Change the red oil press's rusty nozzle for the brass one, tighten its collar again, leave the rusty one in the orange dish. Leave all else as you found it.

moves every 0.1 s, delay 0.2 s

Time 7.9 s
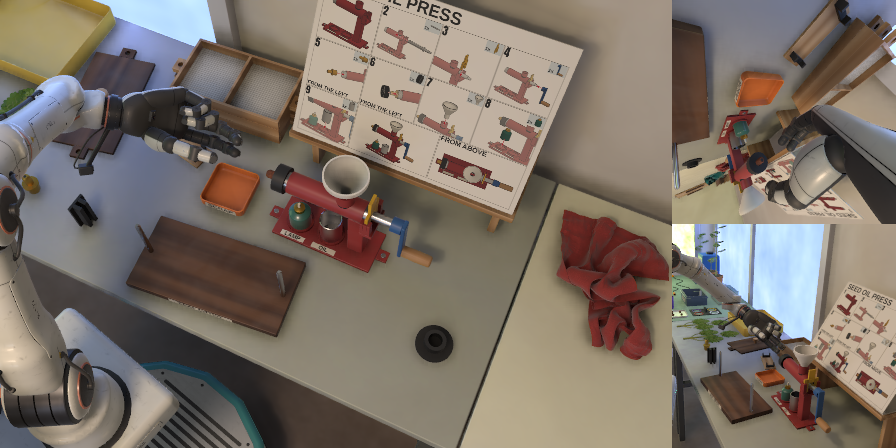C563 R445778437590499457533567567069t521521676i533612678m509612678r486557594l470556585e381697359

R505500497
hold
hold
hold
hold
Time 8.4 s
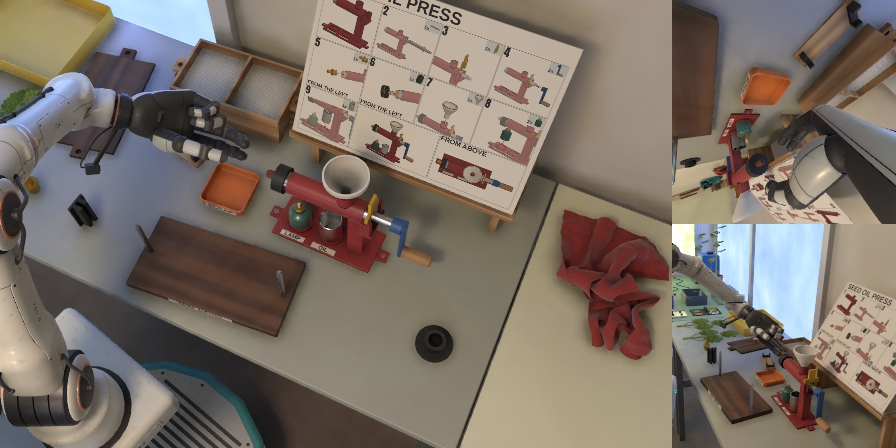C563 R447779437591500459529571564069t521521676i533612678m509612678r486557594l470556585e382696358

R501499498
R501499497
hold
R500499498
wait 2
R503500497502500499500t500501500
R506501496504500498500t500507500i500497500m500497500r500500499l501500499
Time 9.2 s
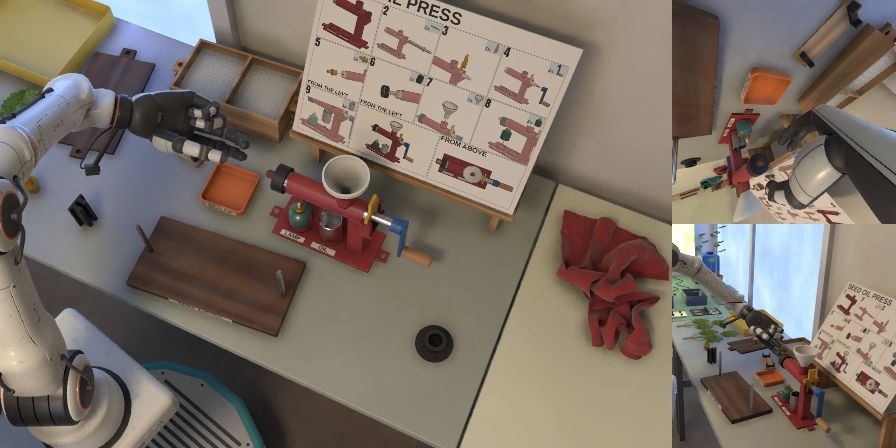C563 R448779436591500459529571564069t521521676i533612678m509612678r486557594l470556585e382696357

R512503494508500496500t500501500i500498500m500498500r500501500l501500500
R517505493512501494500t500506500i500496500m500497500r500500499l500500499
R521507491514501493500t500498500i501500500m501500500r500500501l500500501
R523508490516500492500t500498500
R523507490516500492500i500501500m500501500
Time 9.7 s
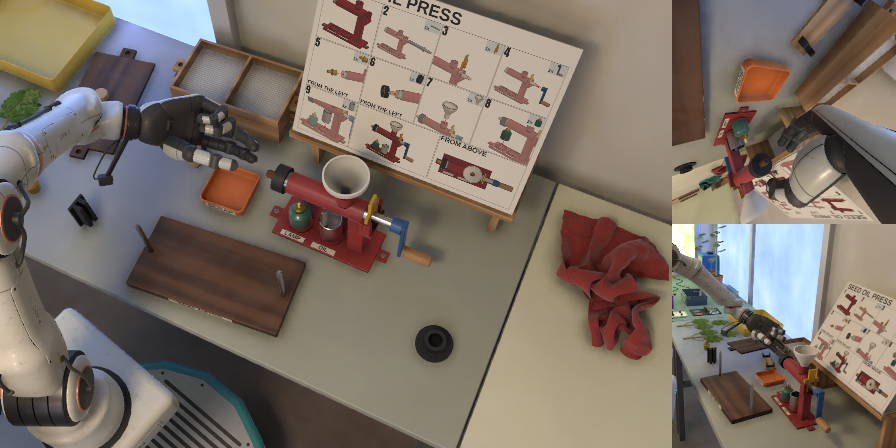C563 R455781433591500457535556575062t522526677i534609678m509609678r486557593l470556584e383696356

R523506489515500492500
R521504490514499493500
R519502490512499494500
R517500491510500495500
R515500492508500495500
